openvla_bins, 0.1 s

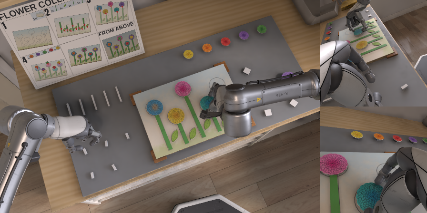R 166 -13 1109, -28 24 93, 23 -92 31, 29, tips 14 19 123, 17 80 123, 7 47 71, -11 45 63. L -218 118 952, 12 55 83, -91 39 -13, 9, tips 17 -33 122, 18 -69 124, 7 -47 80, -11 -43 71. Base. Camera 1089, 0 -31 -95

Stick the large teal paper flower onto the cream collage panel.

128 129 130 128 128 128 33 128 128 128 128 128 128 128 128 128 128 128 128 128 128 128 128 128 128 22 128 128 128 128 128 128 128 128 128 128 128 128 128 128 128
